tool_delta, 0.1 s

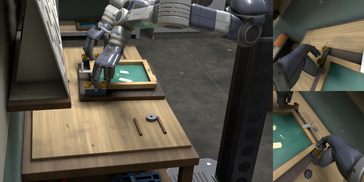R -128 648 1581, 0 100 0, -81 0 -58, 48, tips 15 15 124, 24 78 125, 7 78 125, -10 40 66, -22 39 59. L -86 648 1322, 0 100 0, 53 0 85, 48, tips 16 -15 124, 23 -78 126, 6 -78 125, -10 -40 65, -22 -39 59. Base. Camera 727, 2 46 89, 100 -5 0

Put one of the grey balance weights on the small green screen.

R500503486500500500501t500500500i500500500m500500500r500500500l500500500 L499500487500500500499t500500500i500500500m500500500r500500501l500500501 B500500500
